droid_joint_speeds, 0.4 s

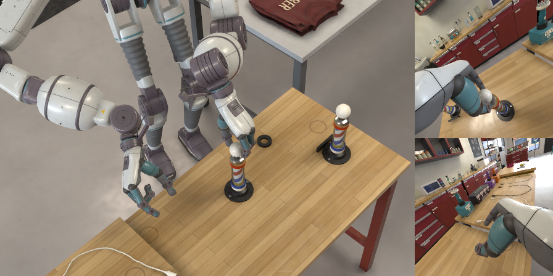R joints 47 60 -52 110 -4 -58 147, 740 -362 146, 68 36 -64, 47 -88 0, 38, tips 21 18 153, 21 98 155, 9 54 93. L joints 53 -9 -33 95 163 99 -138, 740 -112 214, 0 0 -100, -97 -23 0, 23, tips 22 -27 153, 22 -86 155, 9 -54 89. Torso joints 486. Base. Camera 1676 -664 1565, -57 28 -77, 51 86 -6

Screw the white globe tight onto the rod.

[-0.01, 0.00, 0.00, 0.00, -0.01, 0.00, 0.01, 0.68, 0.000, 0.000, 0.000, 0.000, 0.000, 0.000, 0.000, 0.000, 0.000, 0.26, -0.11, -0.22, -0.44, -0.32, 0.68, 1.33, 0.94, 0.003, -0.023, -0.008, 0.003, 0.024, -0.008, 0.000, 0.000, -0.017, 0.003, 0.000, 0.000, 0.000]
